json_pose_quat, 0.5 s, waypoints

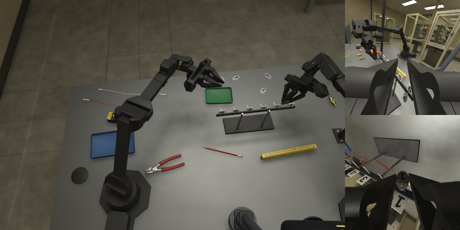R 466 -165 149, -45 44 -78, 13 -83 -54, 21. L 445 116 278, -45 -89 -6, -89 44 14, 16. Camera -143 178 1094, 47 11 -87, 11 -99 -7
{"right": {"position": [0.466, -0.165, 0.149], "rotation": [0.263, -0.934, -0.127, 0.204], "gripper": 0.021}, "left": {"position": [0.445, 0.116, 0.278], "rotation": [0.610, 0.423, -0.591, 0.317], "gripper": 0.016}}

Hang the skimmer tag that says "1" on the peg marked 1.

{"right": {"position": [0.459, -0.166, 0.147], "rotation": [0.264, -0.929, -0.128, 0.224]}, "left": {"rotation": [0.610, 0.423, -0.590, 0.317]}}
